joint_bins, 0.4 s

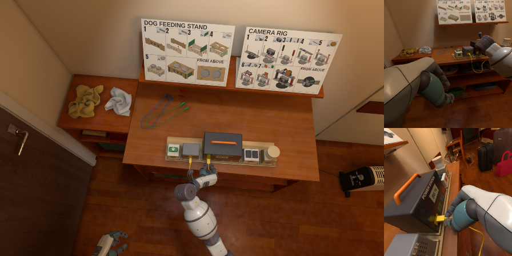R joints 77 -1 -6 79 -51 -103 132, 926 -339 808, 68 -37 -64, -57 -81 -14, 0, tips 19 49 152, 25 68 155, 9 54 88. L joints 120 66 -89 107 104 -36 17, 757 202 890, -9 -51 -86, -91 39 -14, 11, tips 22 -36 153, 23 -80 155, 9 -54 93. Torso joints 291. Base. Camera 675 -107 2181, 34 -17 -93, -42 -91 1

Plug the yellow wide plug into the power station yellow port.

121 135 116 137 128 130 113 0 128 128 128 128 128 128 128 128 125 128 129 128 128 128 128 128 24 128 128 128 128 128 128 128 128 128 128 128 128 128
